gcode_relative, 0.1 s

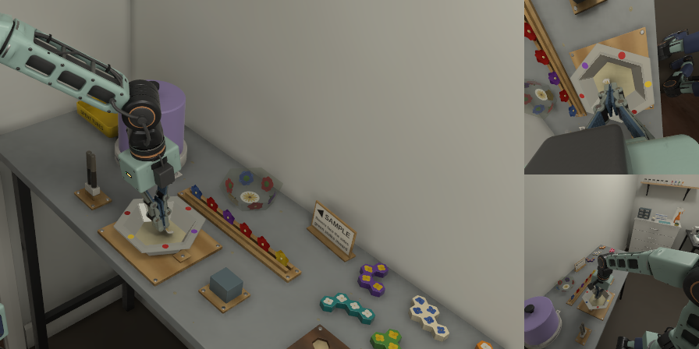R 394 -211 858, 16 -4 -99, -96 22 -17, 0. Base. Camera -395 -852 1724, 71 39 -59, 54 -83 11

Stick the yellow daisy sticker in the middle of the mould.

G91 G1 X-1.3 Y0.4 Z-4.1 A0.7 B2.9 C0.0 S0.0
